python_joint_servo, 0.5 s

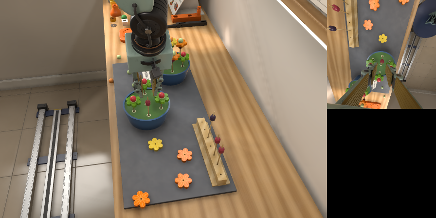R joints -24 30 121 39 27 -101, 609 366 1008, 0 31 -95, -100 0 0, 34. Torso joints 153. Camera 534 -356 1648, 12 69 -71, 99 -17 1
arm.servo_j([-0.423, 0.531, 2.105, 0.682, 0.466, -1.755])
arm.gripper.move(0.034)
torso.move(0.153)

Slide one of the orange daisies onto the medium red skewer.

arm.servo_j([-0.392, 0.546, 2.069, 0.455, 0.460, -1.483])
arm.gripper.move(0.066)
